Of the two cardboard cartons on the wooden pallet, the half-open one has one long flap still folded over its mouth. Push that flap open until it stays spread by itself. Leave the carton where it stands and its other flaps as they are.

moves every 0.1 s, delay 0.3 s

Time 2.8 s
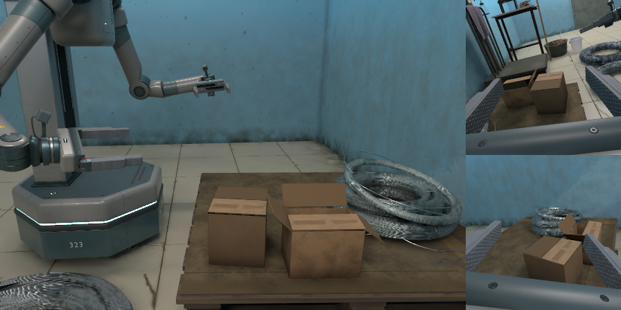C516 R435556470587507549545530416128e321524495 L477542637514509401401511487128e383542698

R499499500 L499499500
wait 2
R500498501e498503499 Le500504501
Re497505499 L500499501e501507502
Re495507499 Le501510502
Re494508498 L500498501e502512503
Re494509498 Le501514503
R499498500e493511498 Le502516504
Re493513497 Le502518504
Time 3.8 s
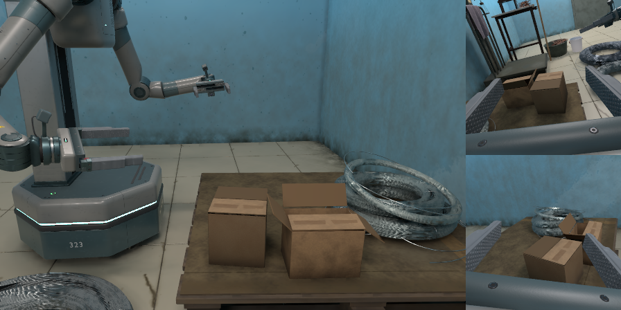C516 R436556470587507549545530416128e320525495 L477542637514509401401511487128e384545699

Re492514497 L499498500e503520504
Re491515496 Le504521505
Re491516496 Le505523505
Re491517495 Le505524506
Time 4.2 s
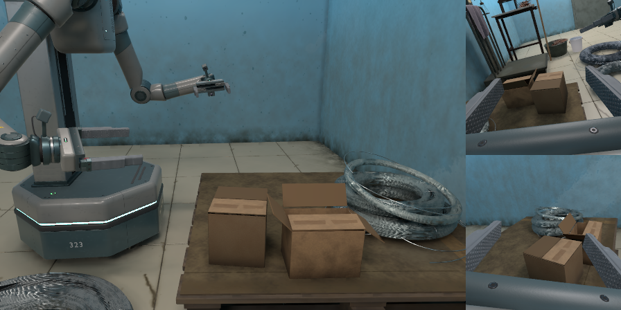C516 R435555470587507549545530416128e318529494 L477542637514509401401511487128e384550700

Re491518495 Le506525505
Re491518495 Le507525506
Re492518495 Le508525506
Re492518495 Le508524506
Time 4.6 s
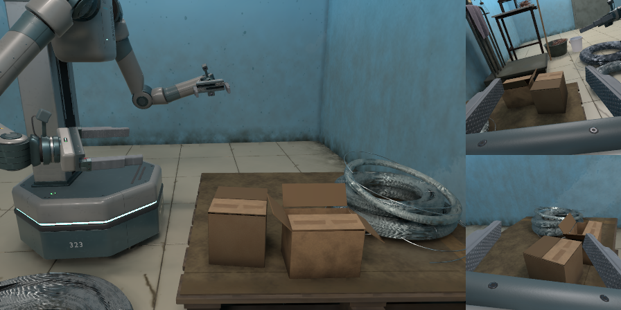C516 R435555470587507549545530416128e314534492 L477542637514509401401511487128e386558702

Re492517494 Le508524506
Re493517494 Le509523506
Re493517494 Le509523506
Re494517494 Le510523506
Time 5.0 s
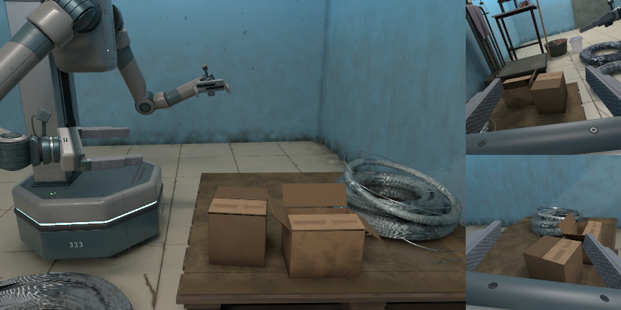C516 R435555470587507549545530416128e312540491 L477542637514509401401511487128e388565704

Re494517494 Le510523506
Re494517493 Le511522506
Re494517493 Le511522506
Re495517493 L499500501e512522506
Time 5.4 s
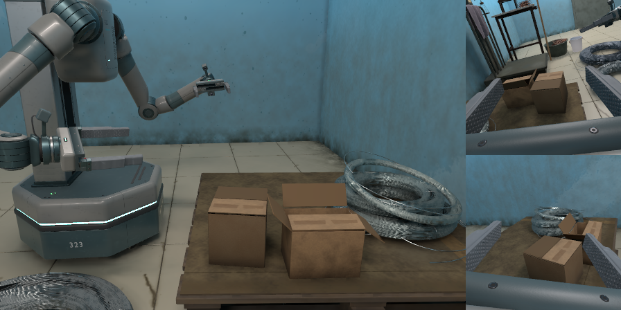C516 R435555470587507549545530416128e310545488 L477542637514509401401511487128e391573706

Re495517493 Le513522505
Re495516493 Le513521505
R500499500e496514493 Le512518505
Re497512494 Le510515504
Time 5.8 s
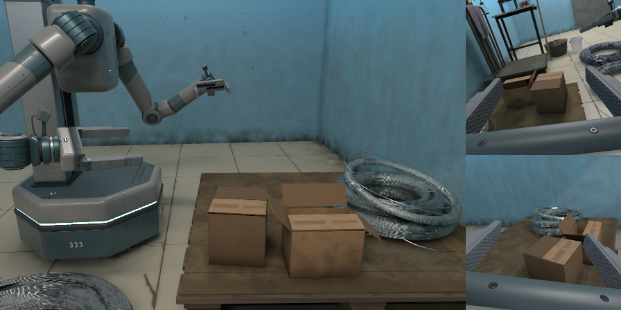C516 R435555470587507549545530416128e308550486 L477542637514509401401511487128e395579708

R499500500e498510496 Le508512503
Re498509497 L500500500e506510502
Le505508502
hold
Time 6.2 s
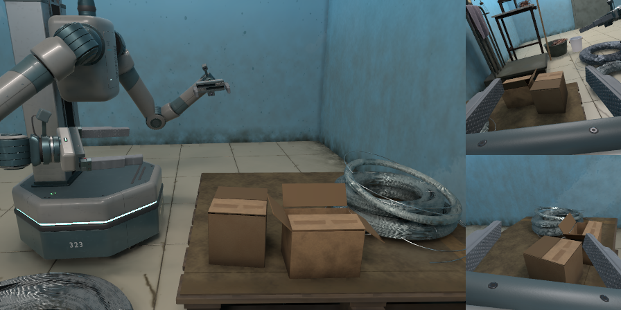C516 R436555470587507549545530416128e306554484 L477542637514509401401511487128e399585709

L499500500
hold
hold
R508502501e508511499
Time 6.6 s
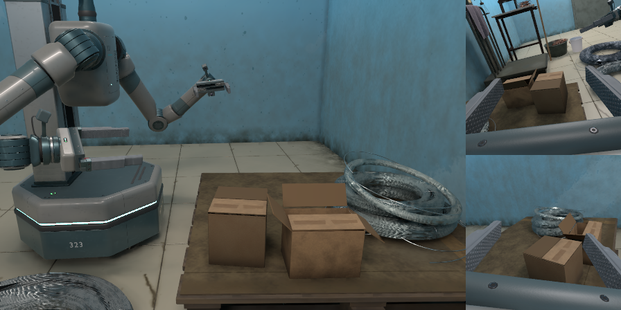C516 R435555470587507549545530416128e306556483 L477542637514509401401511487128e400587710

R517503502e517519498
R533506504499500500500e527521490
R546508505498501501500e533515482
R559511507497501503500
R566512508497502504500
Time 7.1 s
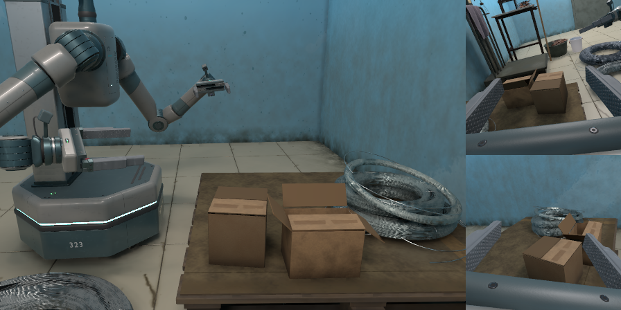C516 R438556470587507549545530416128e310560483 L477542637514509401401511487128e400587710

R570513509496503506500
R571514508494503507500
R571514508493504508500
R571515508492504509500
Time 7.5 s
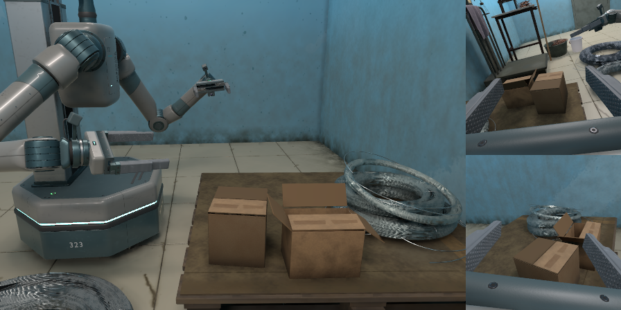C516 R457560473587511548543529415128e323561473 L477542637514509401401511487128e400587710

R571515508491505510500e559448442
R571516508489505512500e567437441
R569516508488506513500e574433446
R566516508488506513500e578443459
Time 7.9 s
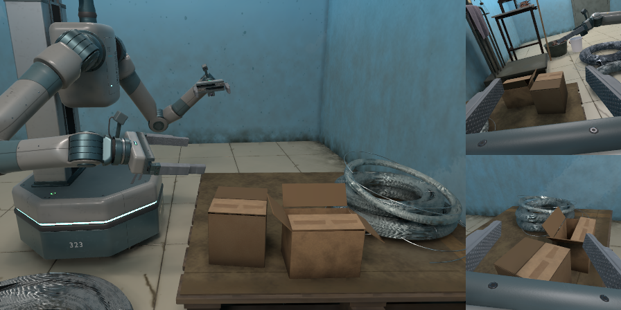C516 R480565475587521544538527411128e340553457 L477542637514509401401511487128e400587710

R558513507489506512500e572460473
R549511505490505510500e563472484
R541510503491505510500
R537510501492504509500
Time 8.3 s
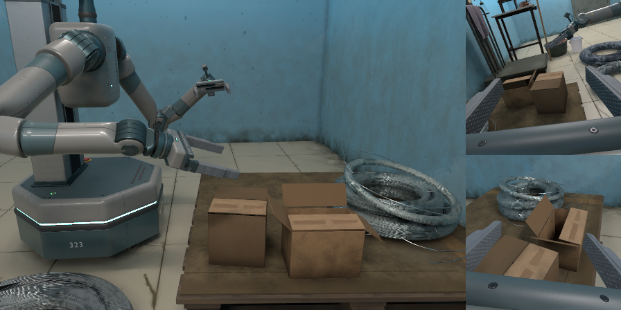C516 R502570478585538535530520407128e363535443 L477542637514509401401511487128e400587710

R534508501492504509500
R531508501492504508500e544495502
R528507501493504508500e540503505
R527507500493504508500e538512509
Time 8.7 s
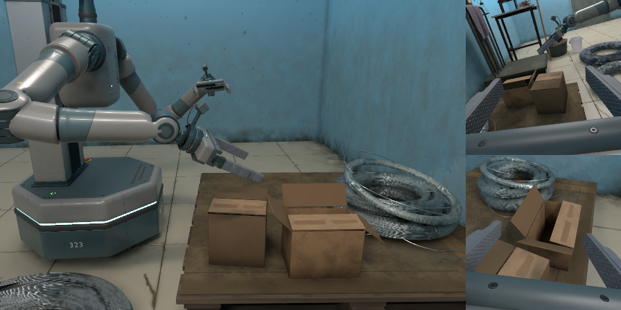C516 R516574479582550527523514404128e380530441 L477542637514509401401511487128e400587710

R529509501493504509500e540523515
R532510502491504510500
R536511503490505511500
R539513502489505513500
